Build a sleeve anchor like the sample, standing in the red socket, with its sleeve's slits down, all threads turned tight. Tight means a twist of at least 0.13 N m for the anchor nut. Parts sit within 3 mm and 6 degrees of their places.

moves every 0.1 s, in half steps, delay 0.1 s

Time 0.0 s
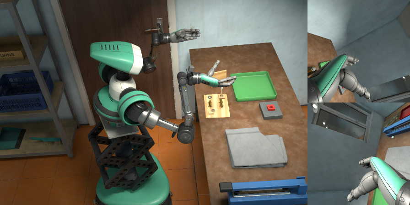C542 R566770600580483558559540430096t515488623i521606624m504606625r487607622l472604602e513853575 L533772694578484440438488422096t515512623i521394624m504394625r487393622l472396602e458853737

hold
Lm500502500
Li498500500m500519499r500511501l500502501
Li496500500m500544485r500542494l502524507
Li495500500m502556462r502564467l506554496
Lm502543456r503553448l507562468
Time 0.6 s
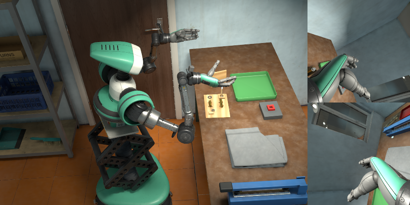C542 R566770600580483558559540430096t515488623i521606624m504606625r487607622l472604602e513853575 L533772694578484440438488422087t515512623i518395624m504426618r487421621l473409608e458853737

Li498500500m502519467r502525453l504539454
Lr501504475l501512464
Lm500501494l500500483
L500500500m500500496r500499497
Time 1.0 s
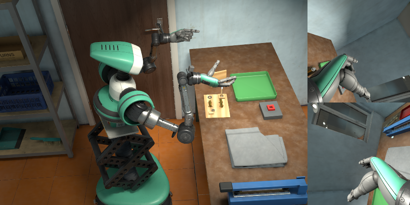C542 R566770600580483558559540430096t515488623i521606624m504606625r487607622l472604602e513853575 L533772694578484440438488422072t515512623i516395624m506456578r490460568l478461564e458853737

R497492499e500498519 L497492499l501500496e507504483
R495476498e501488551 L495474498r500500499e513502453
R493456498501500497500e495470572 L493456498501500497500e514492430
R493444498e491456577 L493446498e512480424
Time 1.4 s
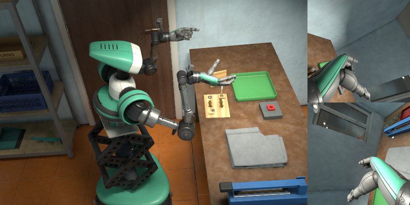C542 R566767600580482558560540430096t515488623i521606624m504606625r487607622l472604602e514851580 L532769694578484440438488423072t515512623i516395624m506456575r490460566l479461559e460853733

R496444499e488450574 L496444499e510470426
R500450500e485450567 L500448500e507466434
R503458501e482454557 L504456501e501466442
R505464502e479456556 L504462501e497470444
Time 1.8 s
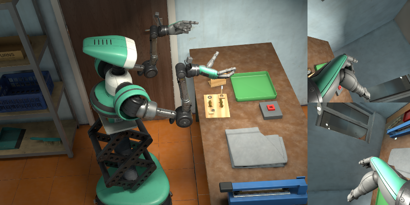C542 R565755599579481558560539430096t515488623i521606624m504606625r487607622l472604602e512841595 L531758694578484440438489423072t515512623i516395624m506456575r490460566l479461559e462847718

R505470502499502503500e474460560 L504470501e494474441
R505482502e469468562 L503484503498500501500e490484440
R503496503e477484548 Le492496454
L503502501
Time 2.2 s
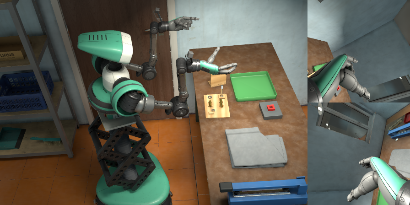C542 R566750600580482558559540430096t515488623i521606624m504606625r487607622l472604602e506833607 L532753694578484439438488423072t515512623i516395624m506456575r490460566l479461559e461841706

hold
hold
hold
L499510498503498501500t500495501i499505501e494504519
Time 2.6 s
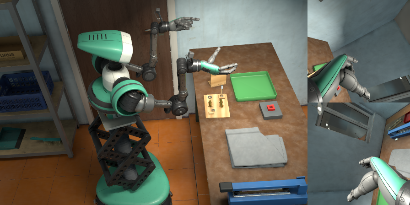C542 R567751600580483557559540430096t515488623i521606624m504606625r487607622l472604602e505833610 L533753694578484440438488423072t515512623i516395624m506456575r490460566l479461559e461842703

L504528499504498505500t500489501i499511501e480512541
L512558498510500509500t500489501i500511501e462520566
L516578497512502511500t500487500i500512500e447522584
L520598497515500514500t500488500i500513500e437524588
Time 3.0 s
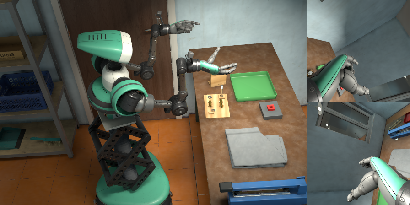C542 R567751600580483557559540430096t515488623i521606624m504606625r487607622l472604602e505832610 L535762694579490440439489422055t515502624i515406625m506456575r490460566l479461559e457844711

L522606497516500516500t500487500i500513500e441524561
L523610494516500516500t500486500i500513500e449530529
L523610494517500517500t500488500i500512500e457538498
R499500498 L523610494517498517500t500490500i500512500
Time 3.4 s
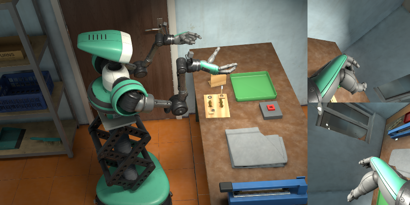C542 R566751600580483558559540430096t515488623i521606624m504606625r487607622l472604602e505833610 L539784693580505440440491420032t515486624i515422625m506456575r490460566l479461559e445850723

L523606494516498516500t500491500i500505500
L523608494516498516500t500498500i500504500
L524608496517500517500t500498500
L524610496517500517500t500498499i500505499r500500499e473514503
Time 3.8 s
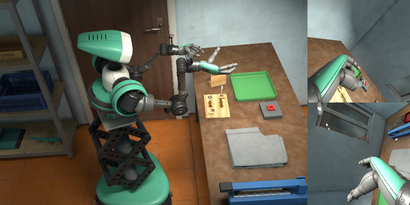C542 R566751600580483557559540430096t515488623i521606624m504606625r487607622l472604602e505833610 L544808692579521442442494419019t515477624i515430625m506456575r490460566l479461559e437857722

L525610493517498517500t501483496i502517496m500500497r500500498l500500498e477512502
L525608493516496516500t500498500i500502500m500500499r500500499l500500501e484510497
L523608494514498516500t501487497i502511497m500500498r500500499l500500499
L523608494515498518500t499507502i498491502m500500502r500500501l500500501
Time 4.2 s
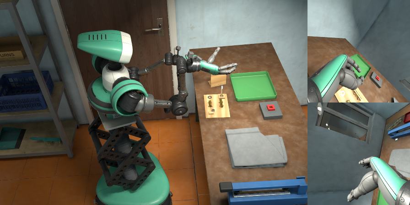C542 R566751600580483557559540430096t515488623i521606624m504606625r487607622l472604602e505833610 L550831691576537447444497417007t516469623i516439624m506456573r490460565l479461559e432859721

L524608496516498516500i499493501
L524608502513498514500e497506491
L522606514513498512500e497502497
L519598523510498511500e496502499
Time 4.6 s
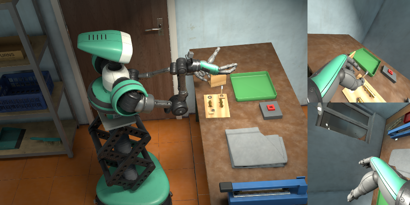C542 R566751600580483557559540430096t515488623i521606624m504606625r487607622l472604602e505833610 L555855691571551452445499417015t515474624i515432625m506456575r490460566l478461559e431861719

L514588527508498510500e496502499
L510564524505498507500
L506540517503498503500
L503520508
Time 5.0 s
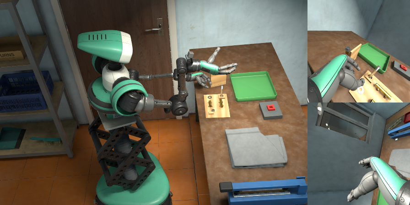C542 R566751600580483557559540430096t515488623i521606624m504606625r487607622l472604602e505833610 L557871696569557455446500416016t515475624i515432625m506456575r490460566l478461559e430862719

hold
L500498500
hold
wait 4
L500498500
